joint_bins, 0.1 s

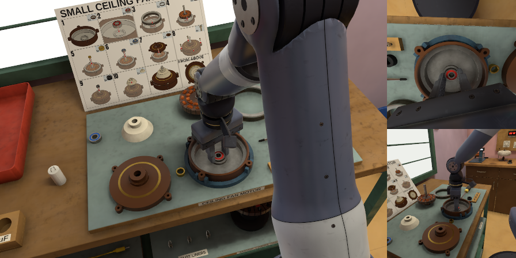R joints 12 34 103 0 43 -12, 439 -83 41, 0 0 -100, 0 100 0, 30. Torso joints 436. Base. Camera 22 190 674, 61 -31 -73, -53 -84 -8

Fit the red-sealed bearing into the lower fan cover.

128 128 128 128 128 128 105 128 128 128 128
